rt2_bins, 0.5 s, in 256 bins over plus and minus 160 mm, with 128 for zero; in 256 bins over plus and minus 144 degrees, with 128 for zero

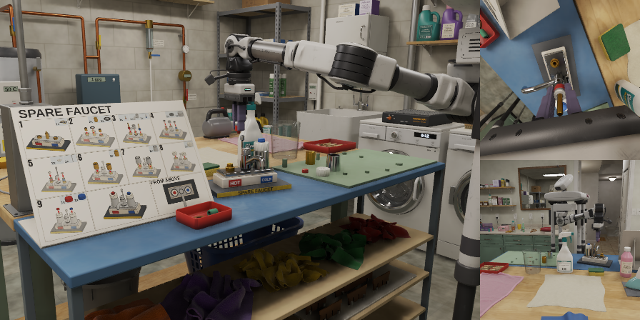R 690 408 1047, 0 0 -100, 99 -15 0, 20. Base. Camera -339 1082 1208, 82 -54 -21, -55 -84 1

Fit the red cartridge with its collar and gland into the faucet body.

0 125 151 73 128 128 128 254 128 128 128
